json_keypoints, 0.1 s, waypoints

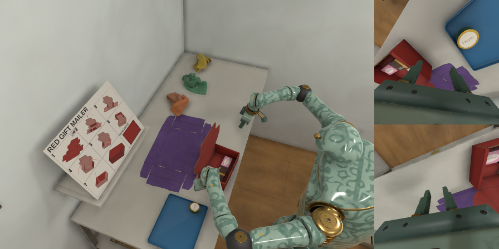R 567 -248 142, 25 0 -97, 0 100 0, 30. L 598 185 93, 22 -23 -95, 72 70 0, 68. Base. Camera 347 818 1296, 32 -59 -74, -88 -47 0
{"right": {"points": [537.7, -247.7, 258.4, 567.4, -273.0, 142.2, 567.5, -222.6, 142.2]}, "left": {"points": [571.4, 213.0, 206.7, 629.8, 215.6, 93.1, 566.6, 154.4, 93.2]}, "base": [0.0, 0.0, 0.000]}

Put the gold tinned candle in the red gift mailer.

{"right": {"points": [537.7, -247.6, 258.4, 567.4, -273.0, 142.1, 567.6, -222.7, 142.1]}, "left": {"points": [576.5, 249.7, 205.2, 634.3, 241.8, 91.5, 561.0, 193.2, 91.6]}, "base": [-0.2, 0.6, 0.000]}
